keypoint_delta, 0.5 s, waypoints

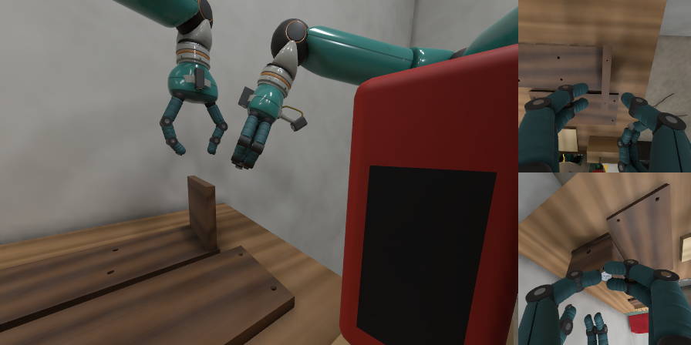R -36 33 320, -40 91 -7, 14 -1 -99, 3, tips 0 -12 129, 12 8 131, -12 9 131. L -126 -3 350, -2 100 1, 83 1 56, 44, tips 0 31 145, 12 -30 147, -12 -30 147. Base. Camera 201, 0 14 99, 100 0 0

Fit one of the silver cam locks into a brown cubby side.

R537528601415421424425421437t500502500i500498499m500497499 L499523501495500497503500502t500500500i500500500m500500500 B500500500
